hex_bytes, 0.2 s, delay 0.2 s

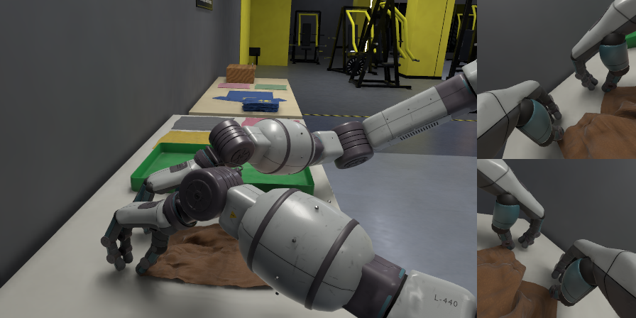R -174 439 826, -27 96 -5, -94 -28 -20, 15, tips 21 41 153, 30 76 154, 6 77 155. L -190 439 680, -26 96 9, 90 28 -33, 15, tips 21 -40 153, 30 -76 154, 6 -76 155. Base. Camera 465, 1 32 95, 100 -2 0

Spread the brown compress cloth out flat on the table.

78A7F87FB800800800D2E8008008008008008008008008007FC7FA7FA800800800D85800800800800800800800800800800800800
